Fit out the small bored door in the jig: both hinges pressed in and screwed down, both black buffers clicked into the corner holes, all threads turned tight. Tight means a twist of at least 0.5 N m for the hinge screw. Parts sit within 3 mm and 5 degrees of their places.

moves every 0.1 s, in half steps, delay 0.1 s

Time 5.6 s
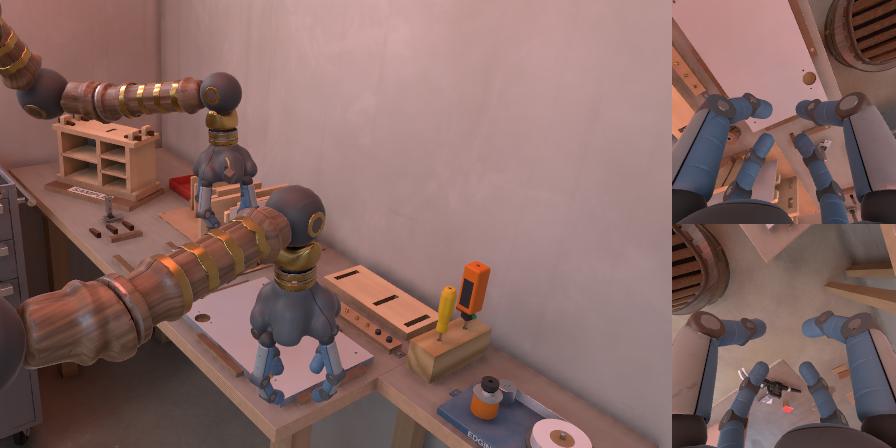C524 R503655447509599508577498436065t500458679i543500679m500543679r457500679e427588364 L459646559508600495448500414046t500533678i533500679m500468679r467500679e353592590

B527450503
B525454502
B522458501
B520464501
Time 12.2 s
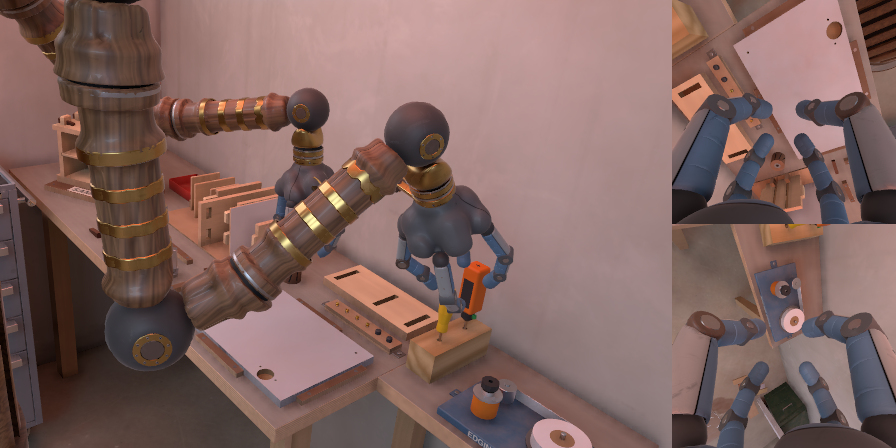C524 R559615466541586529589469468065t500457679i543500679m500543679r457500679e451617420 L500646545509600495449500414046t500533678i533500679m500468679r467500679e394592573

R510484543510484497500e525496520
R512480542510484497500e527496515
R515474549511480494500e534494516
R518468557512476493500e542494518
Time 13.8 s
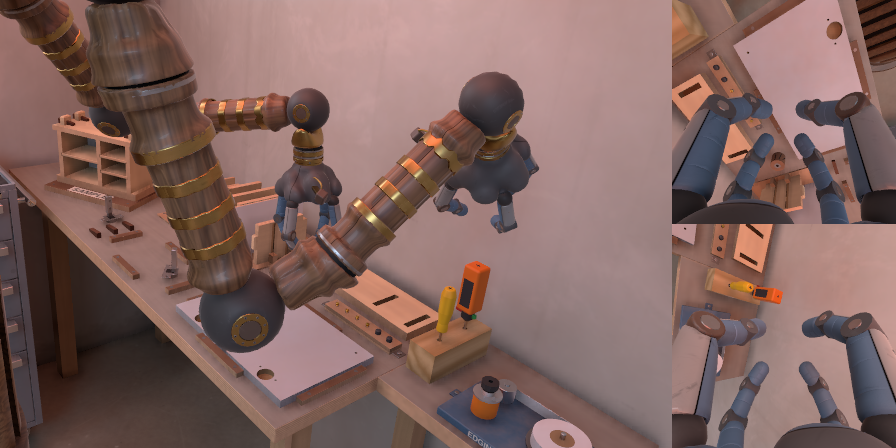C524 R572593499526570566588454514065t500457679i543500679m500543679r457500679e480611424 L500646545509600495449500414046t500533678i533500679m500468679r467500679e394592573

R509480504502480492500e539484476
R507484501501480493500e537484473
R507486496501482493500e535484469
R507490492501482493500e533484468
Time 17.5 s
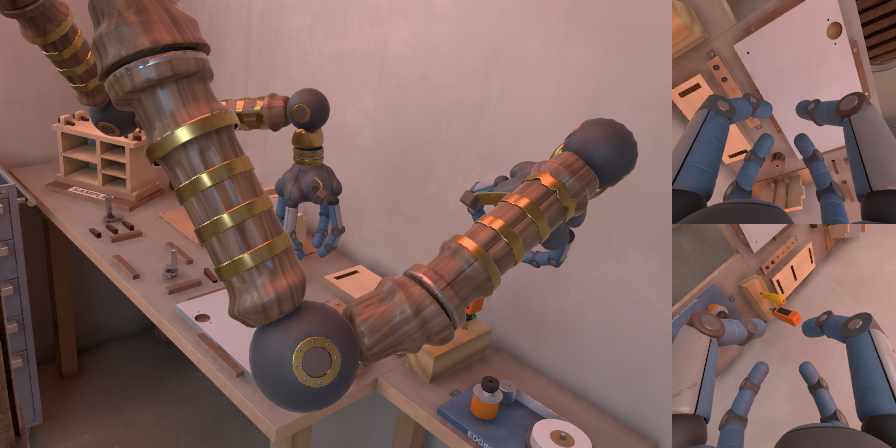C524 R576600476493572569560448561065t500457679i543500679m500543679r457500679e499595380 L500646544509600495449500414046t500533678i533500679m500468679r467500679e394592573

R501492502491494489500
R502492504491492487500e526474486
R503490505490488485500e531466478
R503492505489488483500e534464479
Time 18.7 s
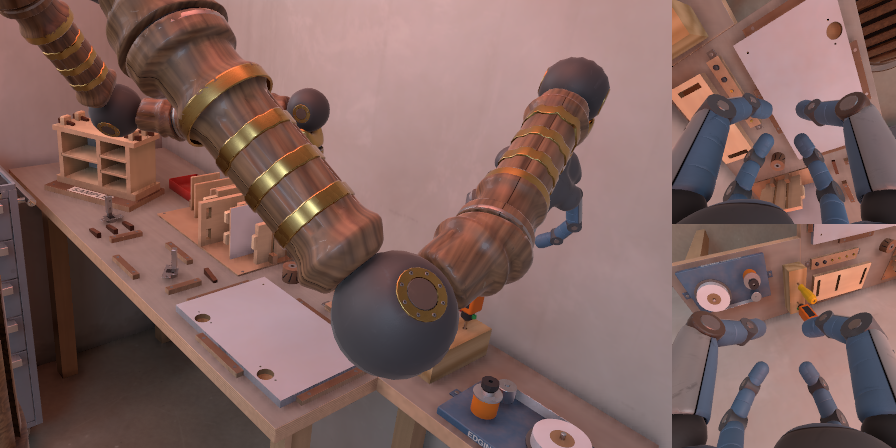C524 R580599477507590543518456588065t500457679i543500679m500543679r457500679e518570366 L500646544509600495449500414046t500533678i533500679m500468679r467500679e394593573

R502502487479480479500e534436483
R501502486480480481500e531438485
R502500483481480483500e529438486
R501502481481480483500e526440490
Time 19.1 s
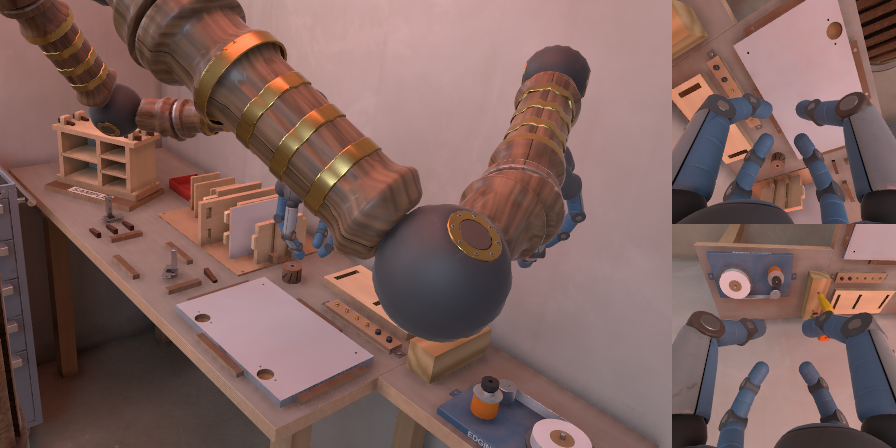C524 R581599474514594532500467594065t500457679i543500679m500543679r457500679e525556361 L500646544509600495449500414046t500533678i533500679m500468679r467500679e394592573

R502502478481482486500e525442491
R502502478482484487500e521446493
R500502479484486488500e519450497
R500502479485486490500e517452498
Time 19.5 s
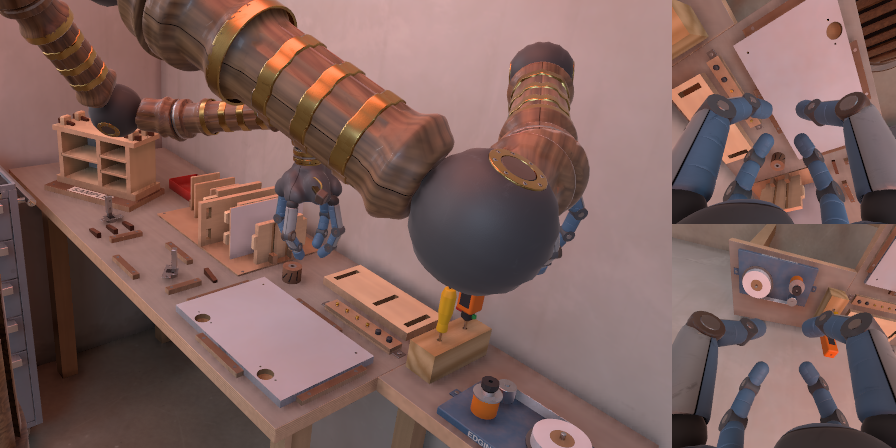C524 R583601469522596520481484597065t500457679i543500679m500543679r457500679e529544358 L500646544509600495449500414046t500533678i533500679m500468679r467500679e394593573

R500502479486488492500e514456497
R499500482489490492500e512460498
R498500485490490494500e511472503
R498500488493492495500e508478502
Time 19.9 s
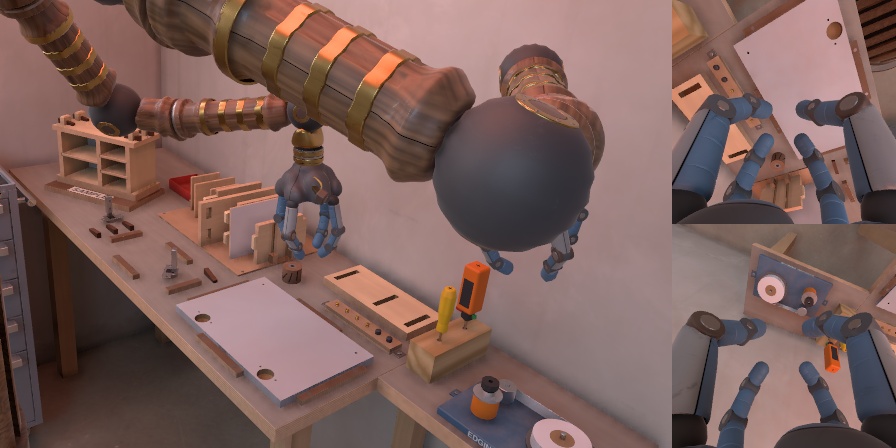C524 R584602464527595513472495596065t500457679i543500679m500543679r457500679e532533356 L500646544509600495449500414046t500533678i533500679m500468679r467500679e394593573

R500498491495496496500e506484503
R497498495497498499500e505492504
hold
hold
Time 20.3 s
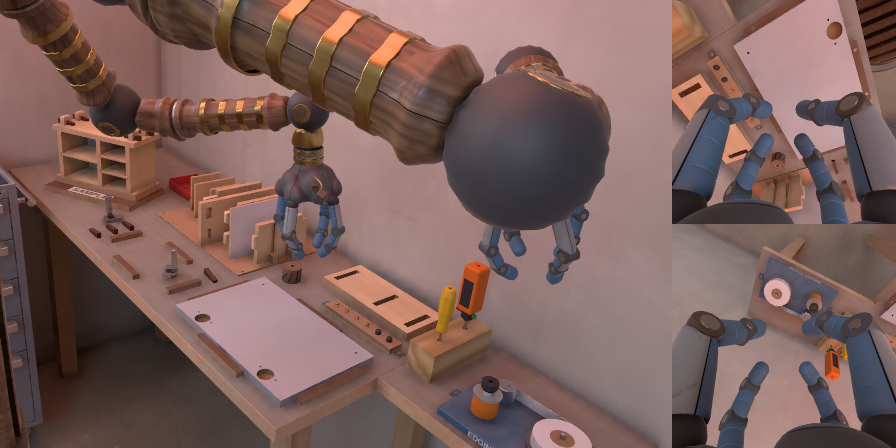C524 R585602462530595510467501595065t500457679i543500679m500543679r457500679e532530355 L500646544509600495449500414046t500533678i533500679m500468679r467500679e393592573

R497498499
R497502499e506506506 L496504500e505504502
R496514500e506518506 L496516500e505516502
R496530502e504534507 L497530499e505530502
R498542501e503544505 L498542501e504538500
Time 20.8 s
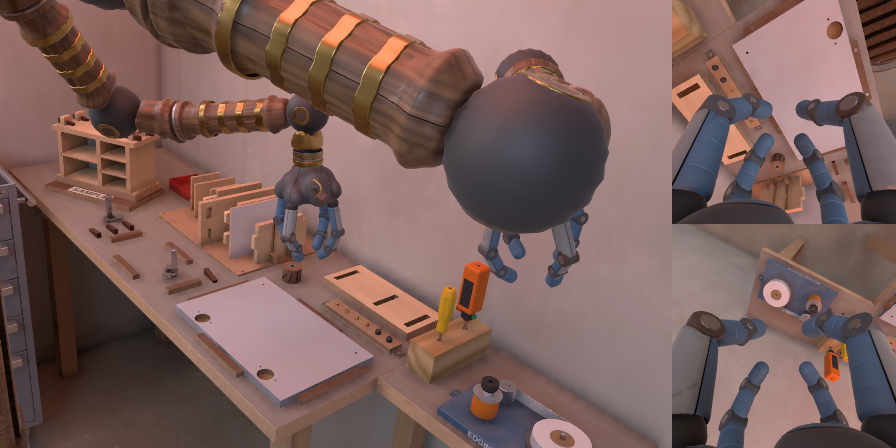C524 R584604462529595509467501594065t500457679i543500679m500543679r457500679e532531355 L500648544509600495449500414046t500533678i533500679m500468679r467500679e393594573

R497550499e501548506 L498552501e503542496
R496544500e503544505 L496546500e503540496
R496536500e503540505 L495536498e504538500
R496534500e503540505 L496534500e505536502
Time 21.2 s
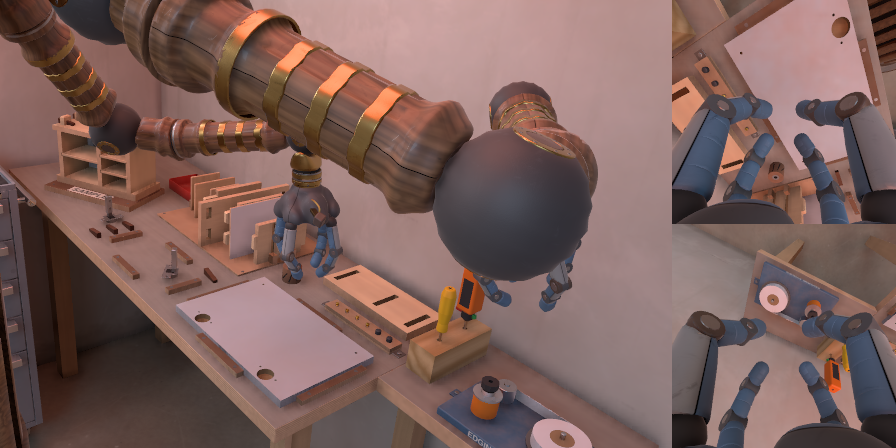C524 R585615462529595509467501594065t500457679i543500679m500543679r457500679e532541356 L500659545508600495449500414046t500533678i533500679m500467679r467500679e393604573

R496534500e503540505 L497536499e505536502
R496536500e503542505 L498538501e507536501
R497538499e503542505 L498538501e504538500
R498536501e503540505 L497536499e505538502
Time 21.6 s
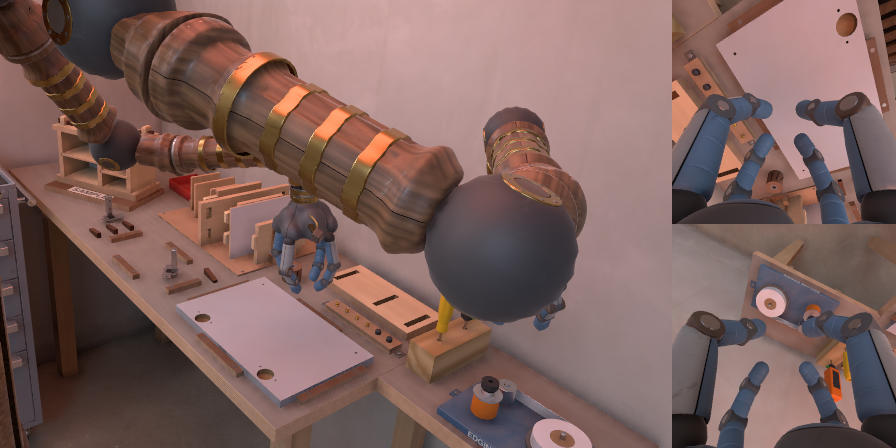C524 R584622462529595509467501594065t500457679i543500679m500543679r457500679e532550356 L500666544509600495449500414046t500533678i533500679m500467679r467500679e393612573

R496534502e506540506 L497536499e505538502
R496530500e505538504 L496532500e506536503
R496520500e505528504 L496522500e507528505
Re505512504 Le506512503
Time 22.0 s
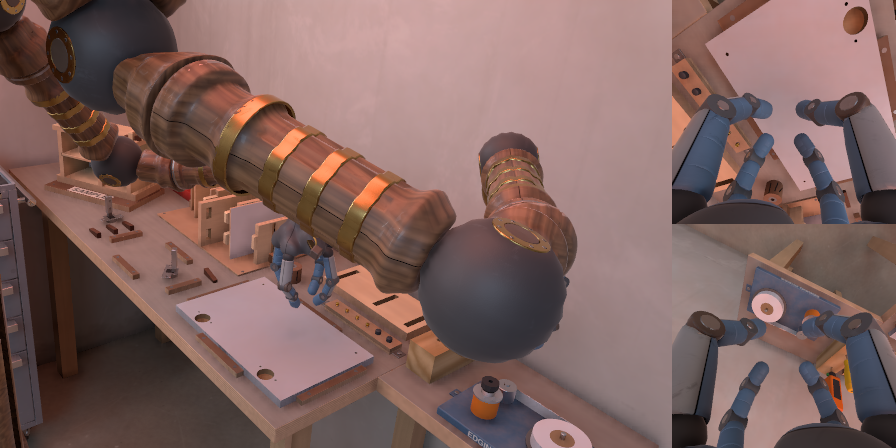C524 R585631462529595509467501594065t500457679i543500679m500543679r457500679e532559356 L500675544509600495449500414046t500533678i533500679m500467679r467500679e393621573

hold
hold
hold
R497500499
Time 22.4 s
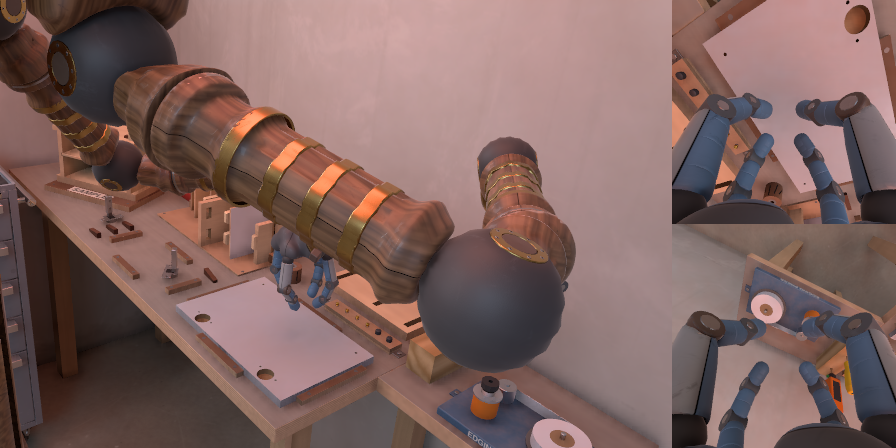C524 R584632462529595509467501594065t500457679i543500679m500543679r457500679e532560355 L500676544509600495449500414046t500533678i533500679m500467679r467500679e394623574

L495496503
L489484509502506499500
L477468517506512499500
L460454531511520499500
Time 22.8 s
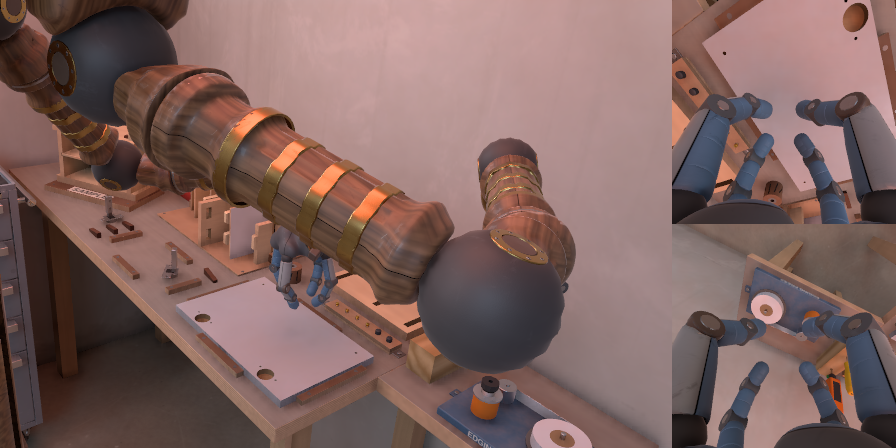C524 R585633462529595509467501594065t500457679i543500679m500543679r457500679e532560355 L499675545509600496448501415046t500533678i533500679m500467679r467500679e393623574

L443446545513530499500e463474545
R496498500499500498500 L425446559518538499500e446464559
L415450570522544499500e433456564
L411456574523548501500e424450565
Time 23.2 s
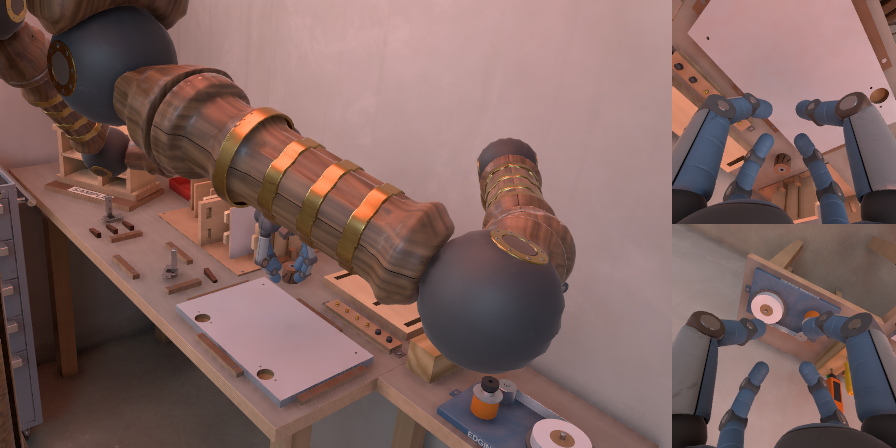C524 R585633462529595509467501594065t500457679i543500679m500543679r457500679e532560355 L488664555510599505431511429046t500533678i533500679m500467679r467500679e383618584

L411462574523550505500e421440564
L412468572522552506500e417432562
L413474571520552507500e413426557
L415478570519552510500e412422551
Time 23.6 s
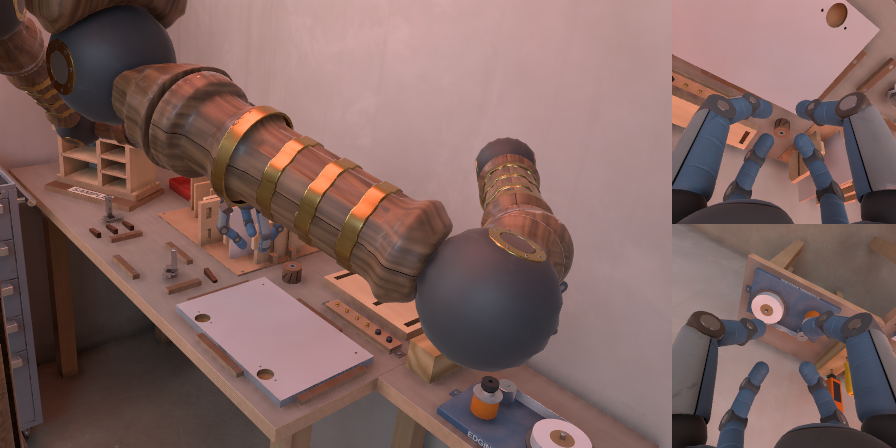C524 R584633462530595509467501594065t500457679i543500679m500543679r457500679e532560355 L469656571514597518409520463046t500533678i533500679m500467679r467500679e363605598

L417478569519552510500e410416543
L419482568516552509500e406412533
L419486568513552511500e407406526
L420486567510550515500
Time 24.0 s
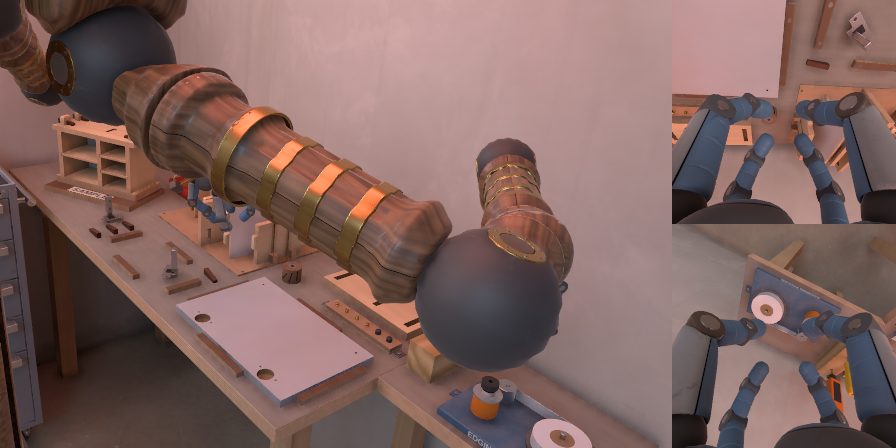C524 R584633462530595509467501594065t500457679i543500679m500543679r457500679e532560355 L451651587517595526401516505046t500533678i533500679m500467679r467500679e342587607

L422488566510550515500
L421490564509552516500
L421492564509552516500
L424494565509552516500
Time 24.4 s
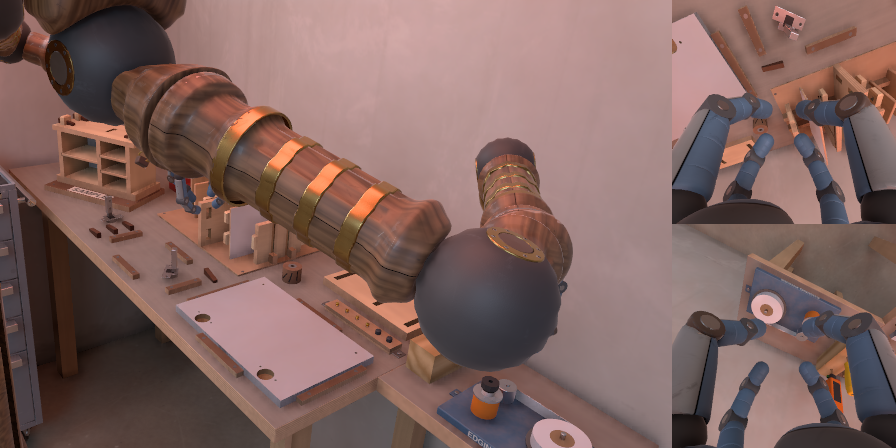C524 R584633462530595509467501594065t500457679i543500679m500543679r457500679e532560355 L433649602517595527410503544046t500533678i533500679m500467679r467500679e322566609

L423496563509552516500
L424496565509552513500e448400485
L422498566509552513500e455406481
L421500564509552516500
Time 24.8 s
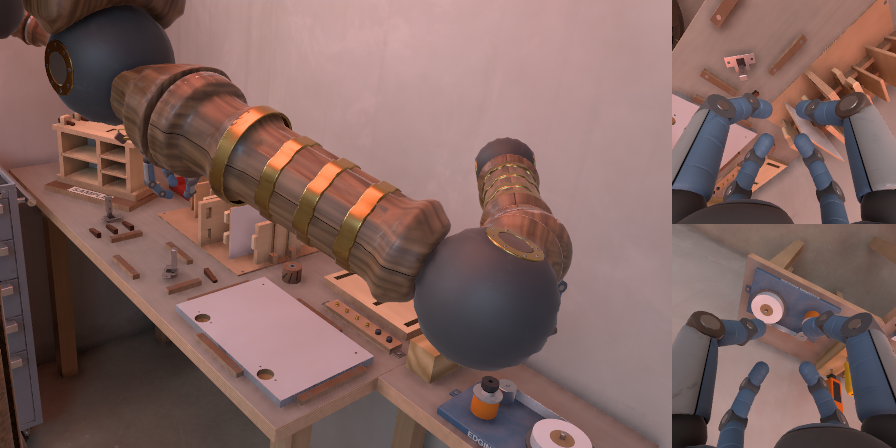C524 R584632462530595509467501594065t500457679i543500679m500543679r457500679e532560356 L417648617517595527436490576046t500533678i533500679m500467679r467500679e307544606

L421504564510552518500
L420506567511552519500
L420508567510552522500
R499498498 L420510567510552522500
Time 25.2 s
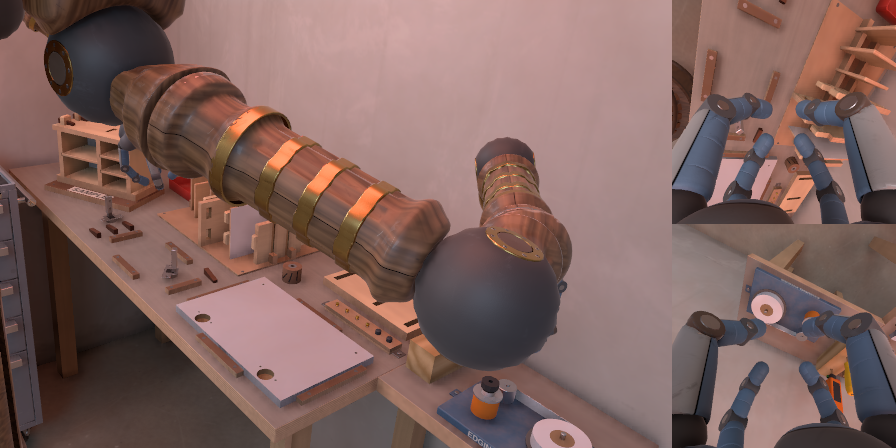C524 R584632462530595509467501594065t500457679i543500679m500543679r457500679e533560356 L399649632516595527473478594046t500533678i533500679m500467679r467500679e301525602

L419514568513550523500
L416520571514550525500e501482497
L414526572514550525500e496500497
L413536571514548526500e486524496
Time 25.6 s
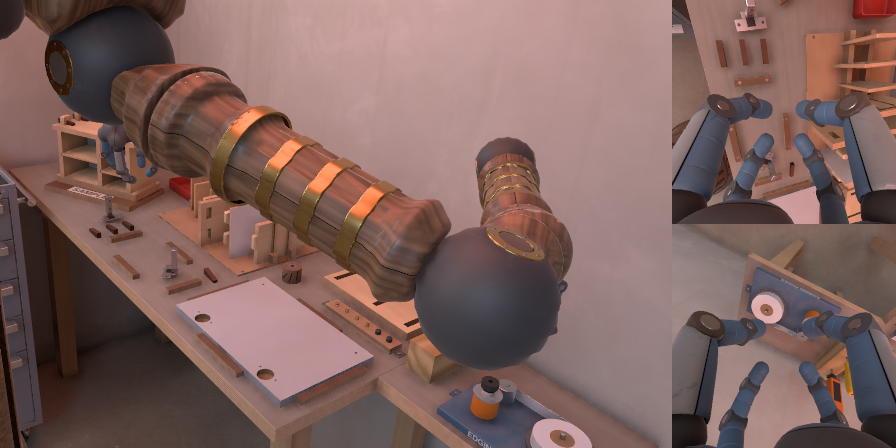C524 R584632462530595509467501594065t500457679i543500679m500543679r457500679e533560356 L381653648510595530516468594046t500533678i533500679m500467679r467500679e302515601

L416546567514544526500e488536500
L424554560514538525500e489552501
L436558554513534523500e489564501
L451558539510528518500e488570500
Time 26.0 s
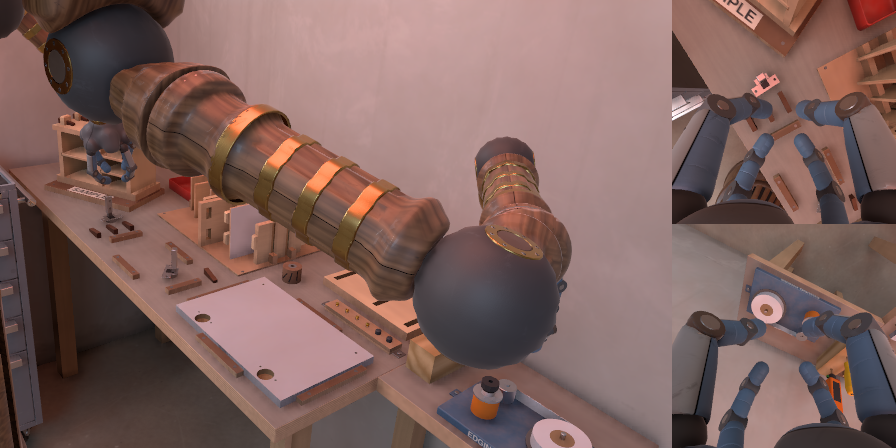C524 R584632462530595509467501594065t500457679i543500679m500543679r457500679e532560356 L363663663504593537552467578046t500533678i533500679m500467679r467500679e299521600

L465552524508520514500e483572494
L480540513507512508500e491556496
L489528506505508504500e497534499
L496512500
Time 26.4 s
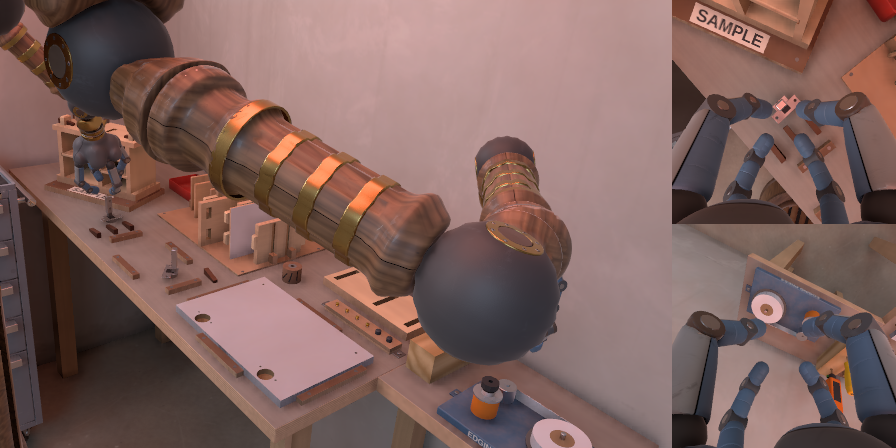C524 R584632462530595509467501594065t500457679i543500679m500543679r457500679e532560356 L354675671501591541568469567046t500533678i533500679m500467679r467500679e296534599

hold
hold
hold
hold
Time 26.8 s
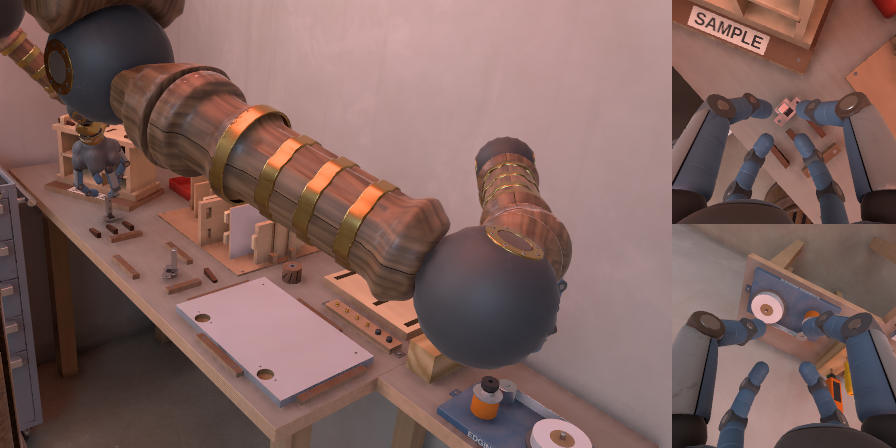C524 R584632462530595509467501594065t500457679i543500679m500543679r457500679e533560356 L354676671500591542569469565046t500533678i533500679m500467679r467500679e296536599

hold
R501500497 L503498496
R503500496 L502498495
hold
hold
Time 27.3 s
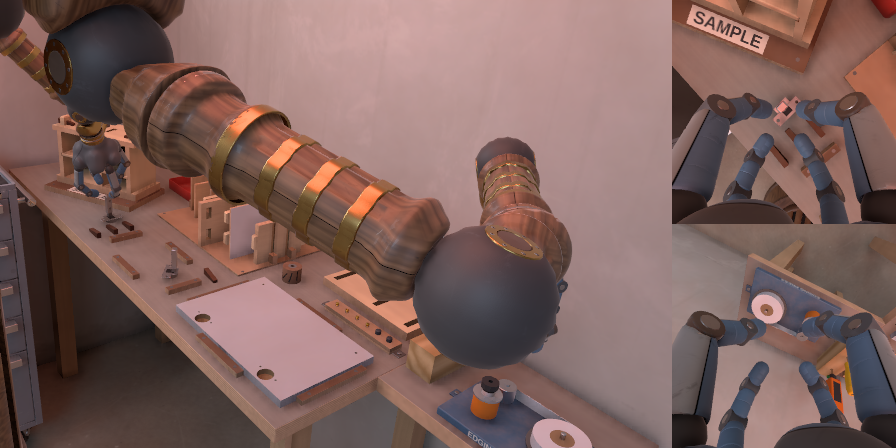C524 R585632462530595509467501594065t500457679i543500679m500543679r457500679e533560356 L354676671500591542569469565046t500533678i533500679m500467679r467500679e296536599

L499500498
L497506504
L496514509
L496524514
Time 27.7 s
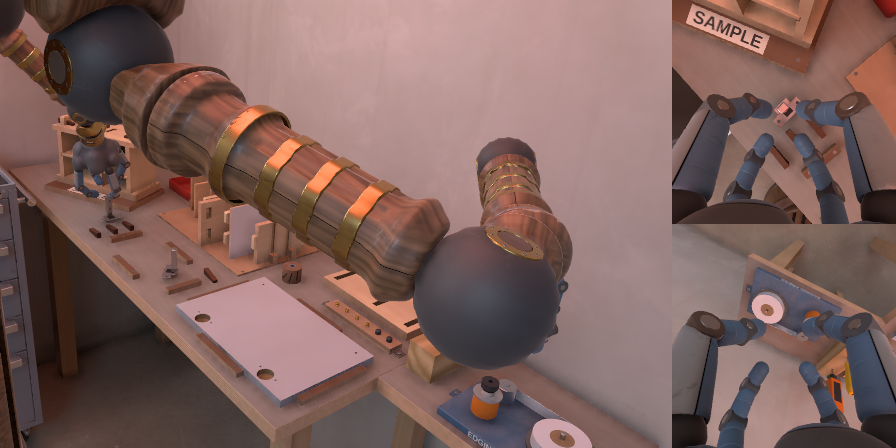C524 R585632462530595509467501594065t500457679i543500679m500543679r457500679e533560356 L354677672500591542569469565046t500533678i533500679m500467679r467500679e296537599

L496534518
L500536516e509546504
L500532512e500554496
L498522508e500542496
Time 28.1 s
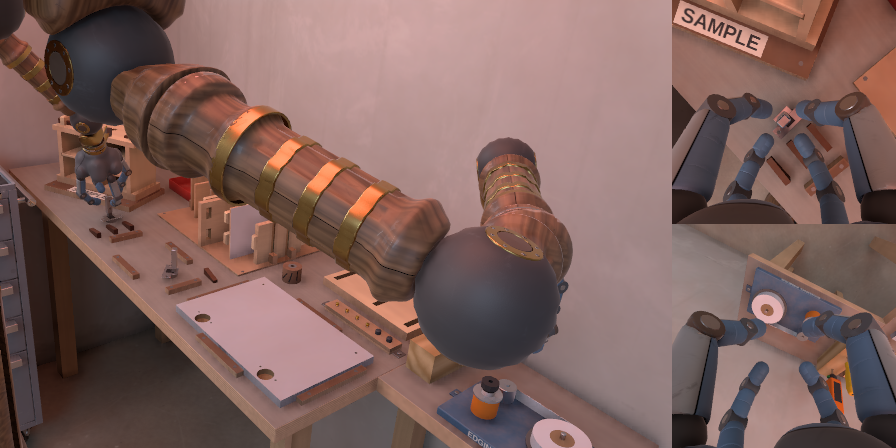C524 R585633462530595509467501594065t500457679i543500679m500543679r457500679e533560356 L353685676500591542569470565046t500533678i533500679m500467679r467500679e298543601

L497512506e504526500
L501506502
hold
L501498497
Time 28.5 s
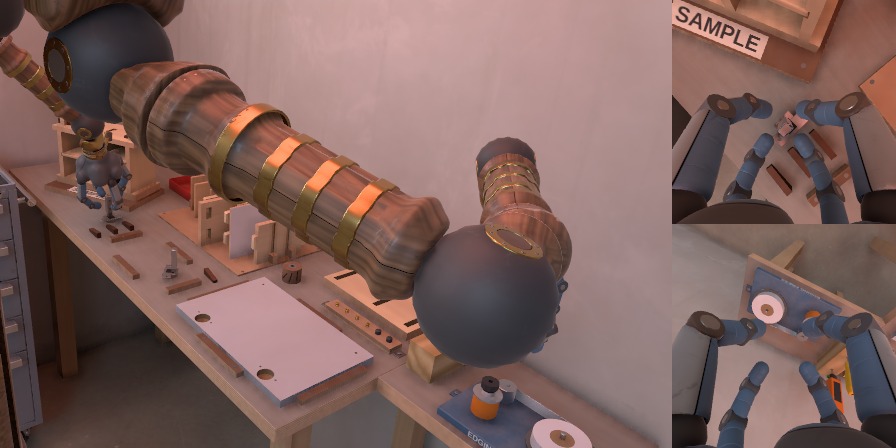C524 R585632462530595509467501594065t500457679i543500679m500543679r457500679e532560356 L353688677500591542569469565046t500533678i533500679m500467679r467500679e298549600

hold
Lt500498500i498500500m500502500r502500500
Lt500496500i495500500m500505500r505500500
hold
Lt500496500i495500500m500505500r505500500
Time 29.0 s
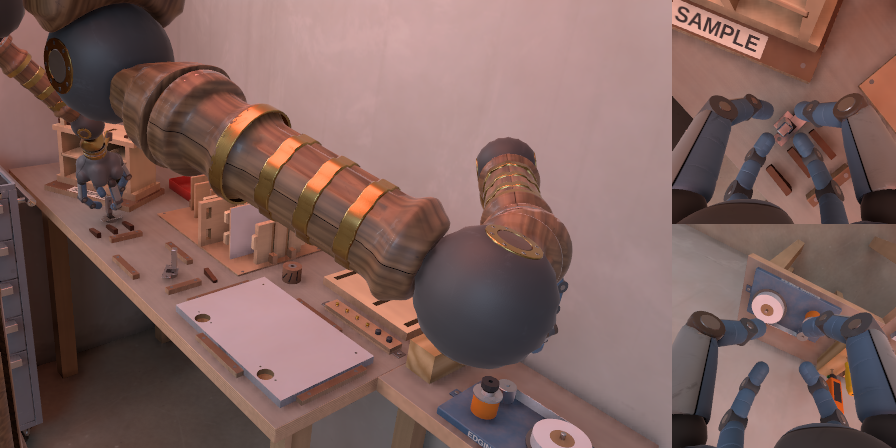C524 R585632462530595509467501594065t500457679i543500679m500543679r457500679e532560356 L353688677500591542569469565041t500530678i530500679m500470679r470500679e298549599

Lt500496500i495500500m500505500r505500500
Lt500496500i495500500m500505500r505500500
Lt500496500i495500500m500505500r505500500
Lt500496500i495500500m500505500r505500500
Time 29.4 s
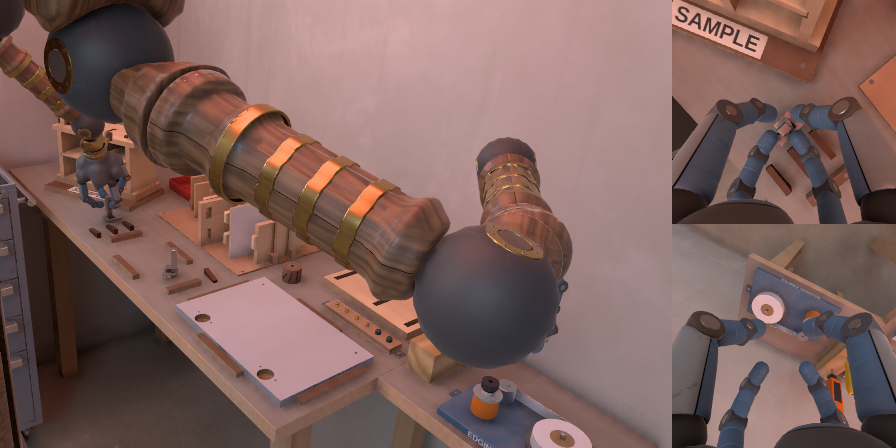C524 R585632462530595509467501594065t500457679i543500679m500543679r457500679e532560356 L353688677500591542569469565030t500526678i524500679m500476679r476500679e298549599

Lt500496501i495500500m500505500r505500500
Lt500496501i494500500m500506500r506500500
Lt500495500i494500500m500506500r506500500
Lt500494500i494500500m500506500r506500500
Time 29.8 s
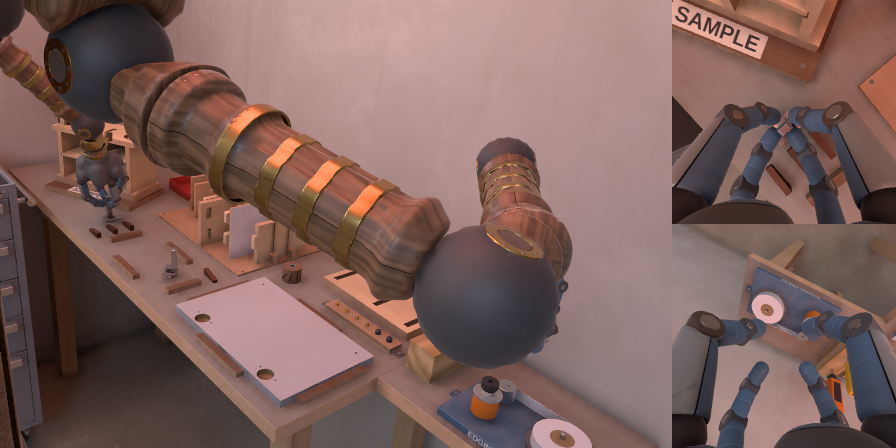C524 R585632462530595509467501594065t500457679i543500679m500543679r457500679e532560356 L353688677500591542569469565019t500520679i518500679m500482679r482500679e298549599

Lt500494499i494500499m500501499r506500499
Lt500498499i498500499m500503499r503500499
Lt500482489i475500483m500527483r526500483
Lt500467475i455500461m500548460r546500460
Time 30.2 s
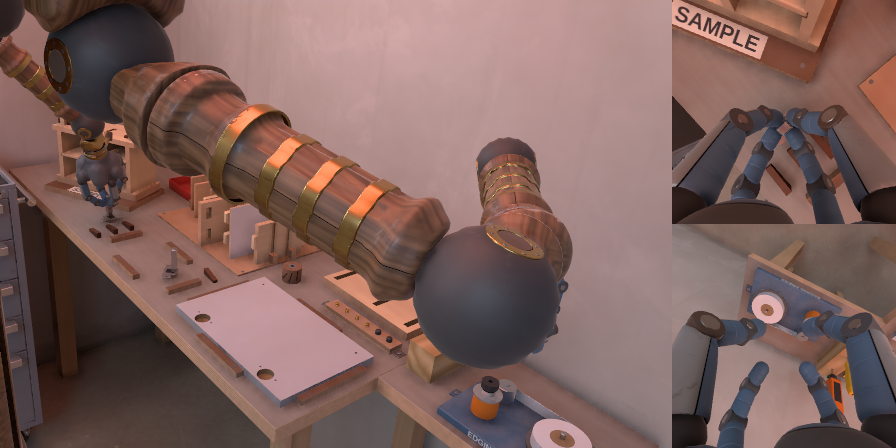C524 R585632462530595509467501594065t500457679i543500679m500543679r457500679e532560356 L353688677500591542569469565015t500518680i515500680m500483680r485500680e298549600

L499496498t500458464i445500442m499557440r556500440
L499480498r555500442
L501460497500498500500t500462468i449501448m499554445r553500446
L505436493497494499500t500467474i454501457m499550453r548500455
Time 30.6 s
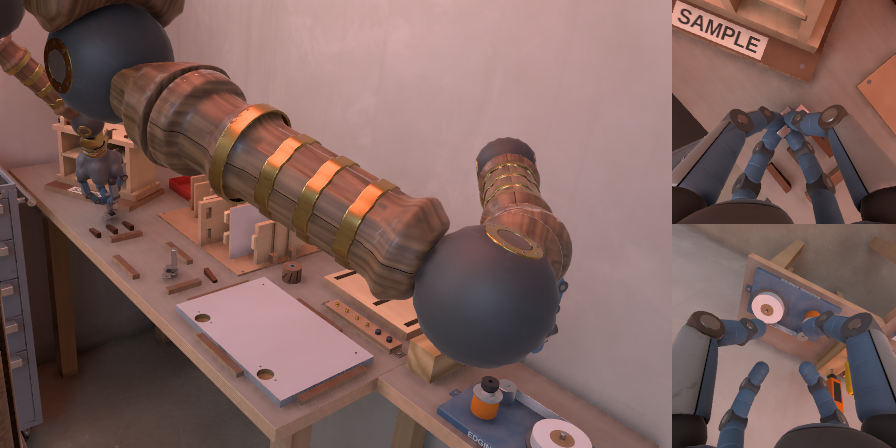C524 R585632462530595509467501594065t500457679i543500679m500543679r457500679e532560356 L353686677500591542569469565010t500515677i512499677m500485679r487500678e298548599

L513418482495490496500t500470477i457501462m499547458r545500460
L522404465492486493500t500466473i453501455m499551451r549500453
L532402450490482490500t500462469i449501448m499555444r553500446
L545412436489478488500t500461467i447501445m499556441r554500442
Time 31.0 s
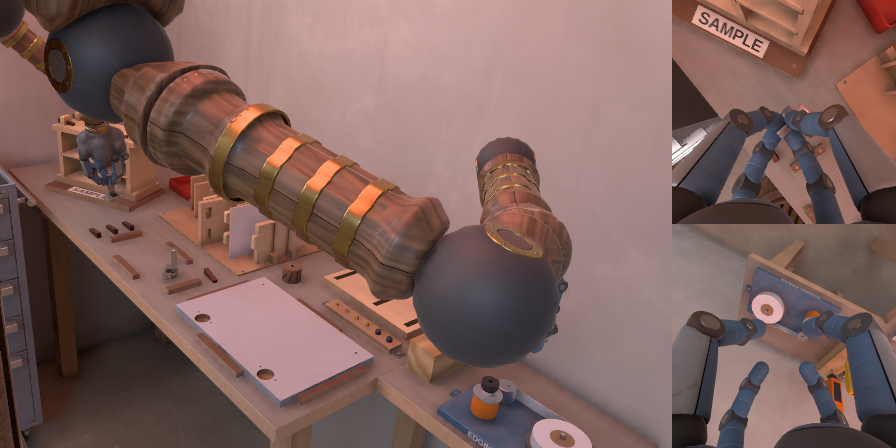C524 R585632462530595509467501594065t500457679i543500679m500543679r457500679e532560356 L356670673500592539563470571010t500515677i512499678m500485679r487500678e296534599

L554428424488476486500m499556440
L558446415490476485500
L562460409491474484500
L566474404492472482500
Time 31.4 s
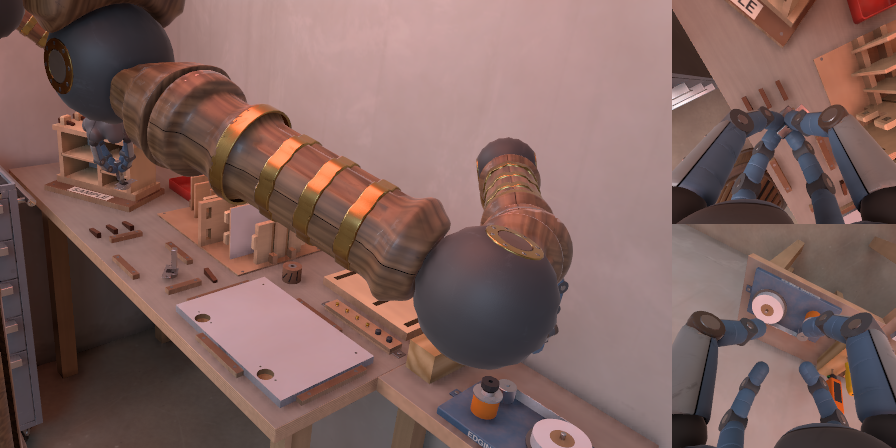C524 R585632462530595509467501594065t500457679i543500679m500543679r457500679e533560356 L369653655504595532544470584010t500515677i512499677m500485679r487500678e292523595

L568486403493470483500
L568496403494470485500
L568502403497470486500e501570506
L568508403496468489500e510584510
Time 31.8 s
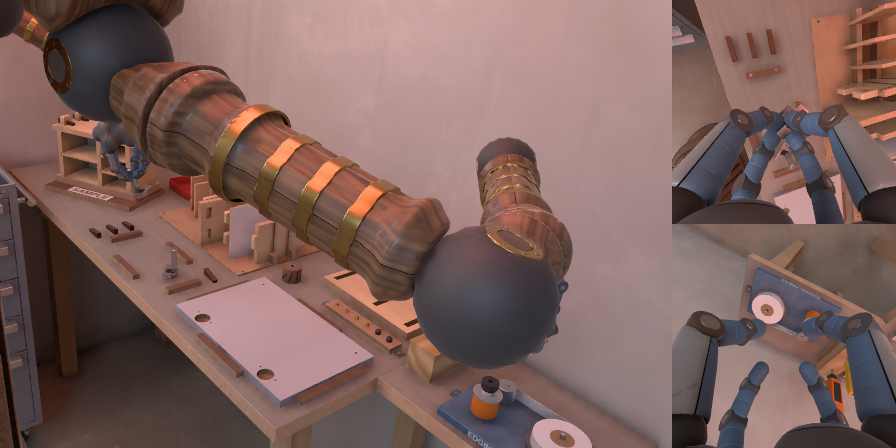C524 R585632462530595509467501594065t500457679i543500679m500543679r457500679e533560356 L383650636508595530523469592010t500515677i512499677m500485679r487500678e290530594

L568512403496468489500
L568518403496468489500
L566522404497468490500
L565526407496468493500
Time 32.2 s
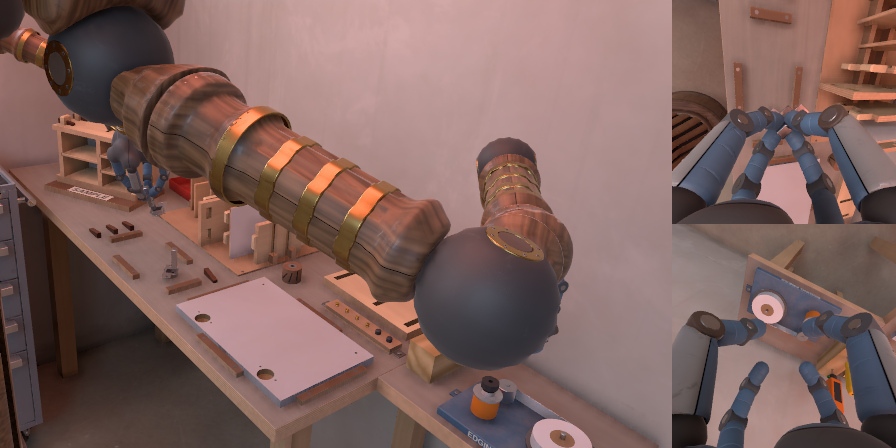C524 R585632462530595509467501594065t500457679i543500679m500543679r457500679e533560356 L400654612509595529493471595010t500515677i512499677m500485679r487500678e293550596

L565528407494468494500
L567530406493468499500e593612520
L568532408489468506500e613612518
L567534410488468511500i448502446r554499442e628606512
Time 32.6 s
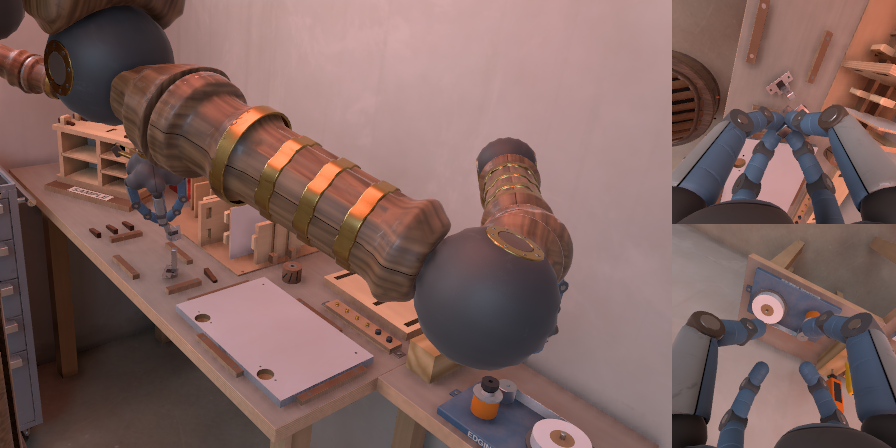C524 R585632462530595509467501594065t500457679i543500679m500543679r457500679e533560356 L415660591504596527469476592010t500515677i512499677m500485679r487500678e309574600

L567536410487470514500e633602502
L567538410485470518500
L564540412486472519500
L558540415487474518500e625560482
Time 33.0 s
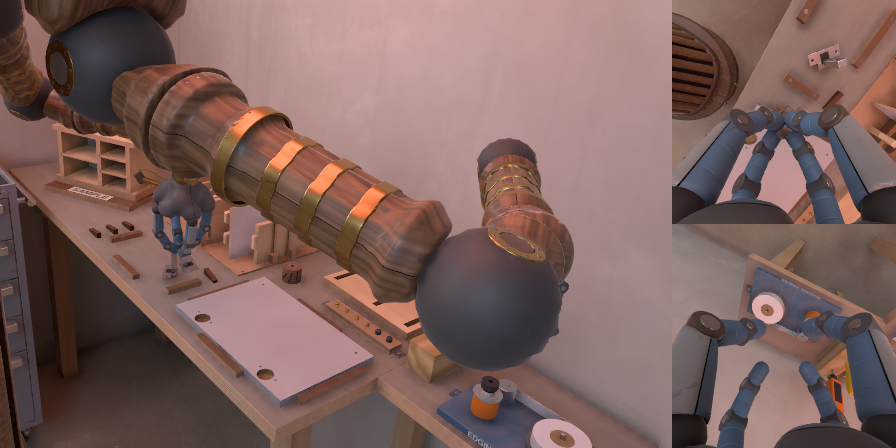C524 R585633462530595509467501594065t500457679i543500679m500543679r457500679e533560356 L428668574490598517452480585010t500515677i512499677m500485679r487500678e338597600

L553540423488478516500e622516501
L546534438491484512500e607486516
L535528451493488508500e588476518
L523520467496492505500t500462468m499557439r555499441e560478513
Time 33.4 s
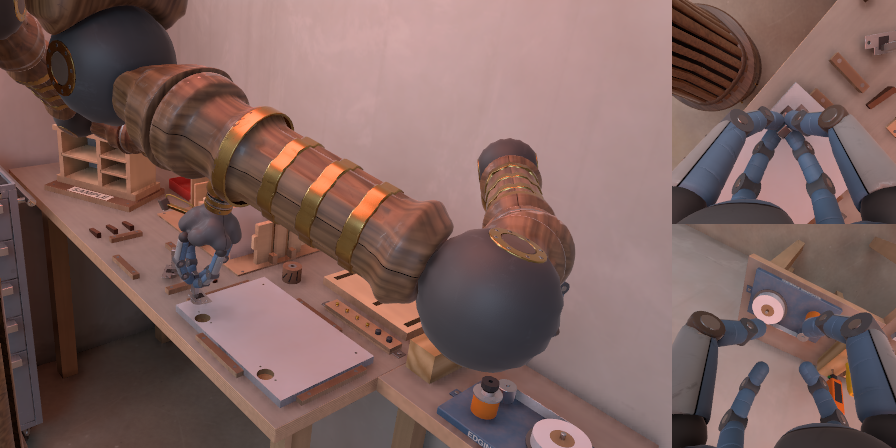C524 R585633461530595509467501594065t500457679i543500679m500543679r457500679e532560355 L441677555474596505440479577010t500515677i512499677m500485679r487500678e365603599

L514512481497494499500e535486506
L504504491e515494503
L499500498499500498500t500463471i450502450m499555443r553498445
L496498502t500467475i453502457m499552450r550498452
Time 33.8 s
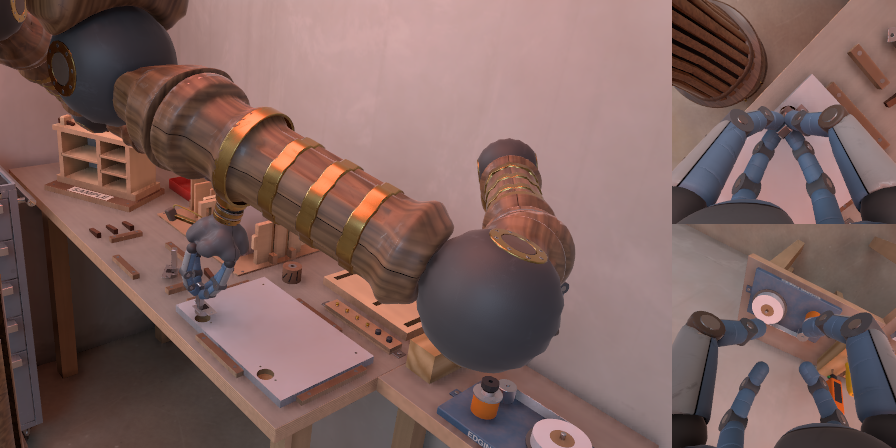C524 R585633461530595509467501594065t500457679i543500679m500543679r457500679e532560355 L444680550472596503437479575010t500515677i512499677m500485679r487500678e374600601

Lt500471479i459502465m498547458r545498460
Lt500472481i460502467m498546460r544498462
hold
L496500502
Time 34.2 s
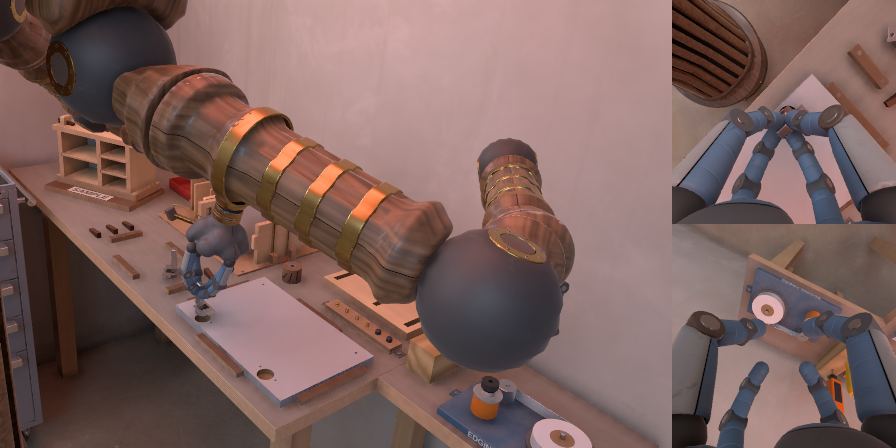C524 R585633461530595509467501594065t500457679i543500679m500543679r457500679e532560355 L444680551472596503437480575011t500515678i512499678m500485679r486500678e374600601

L497500504
hold
hold
hold
L496494497e506490506
